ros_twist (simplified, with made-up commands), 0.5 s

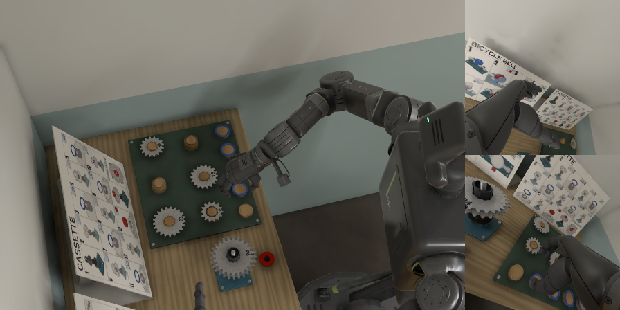R 410 -216 95, 1 1 -100, 98 18 1, 54, tips 15 13 124, 24 82 125, 6 82 125, -10 41 66, -22 39 60. L 553 217 414, 34 -88 -34, -80 -46 39, 96, tips 15 12 123, 21 -106 124, 4 -106 125, -13 -107 122, -28 -104 102. Base. Camera 468 662 1703, -2 -52 -85, -100 2 1

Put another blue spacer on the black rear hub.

right_twist: {linear: {x: -0.003, y: -0.073, z: -0.060}, angular: {x: 0.00, y: 0.00, z: 0.01}}
right_gripper: {position: 0.054}
right_thumb: {thumb_x: 0.000, thumb_y: 0.000, thumb_z: 0.000}
right_index: {index_x: 0.000, index_y: 0.000, index_z: 0.000}
right_middle: {middle_x: 0.000, middle_y: 0.000, middle_z: 0.000}
right_ring: {ring_x: 0.000, ring_y: -0.002, ring_z: 0.000}
right_little: {little_x: 0.000, little_y: 0.000, little_z: 0.000}
left_twist: {linear: {x: 0.000, y: 0.001, z: 0.000}, angular: {x: 0.00, y: 0.00, z: 0.00}}
left_gripper: {position: 0.096}
left_thumb: {thumb_x: 0.000, thumb_y: 0.000, thumb_z: 0.000}
left_index: {index_x: 0.000, index_y: 0.000, index_z: 0.000}
left_middle: {middle_x: 0.000, middle_y: 0.000, middle_z: 0.000}
left_ring: {ring_x: 0.000, ring_y: 0.000, ring_z: 0.000}
left_little: {little_x: 0.000, little_y: 0.000, little_z: 0.000}
cmd_vel: {linear: {x: 0.000, y: 0.000}, angular: {z: 0.000}}
